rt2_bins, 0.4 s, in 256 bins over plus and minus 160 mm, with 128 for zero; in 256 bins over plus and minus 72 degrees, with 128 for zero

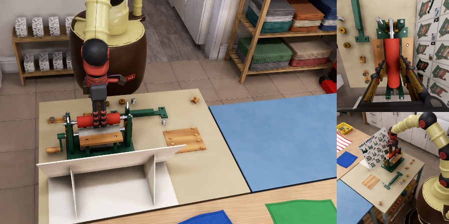R 525 -357 154, 0 1 -100, 92 -40 0, 39. Base. Camera 1307 -782 1017, -53 51 -68, 62 78 11

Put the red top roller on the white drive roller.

0 128 128 121 128 128 128 197 128 128 128
